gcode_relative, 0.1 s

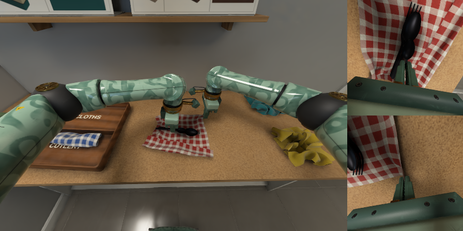R 606 -162 843, 1 1 -100, 100 -1 1, 2. L 508 4 861, 0 0 -100, -100 8 0, 5. Base. Head 0 46. Camera 194 0 1267, 70 0 -72, 0 -100 0

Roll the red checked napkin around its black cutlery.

T1 G91 G1 X0.0 Y0.0 Z0.0 A0.0 B0.0 C0.0 S2.9
T2 G91 G1 X-0.3 Y-0.4 Z-3.8 A0.0 B0.0 C-0.3 S4.6
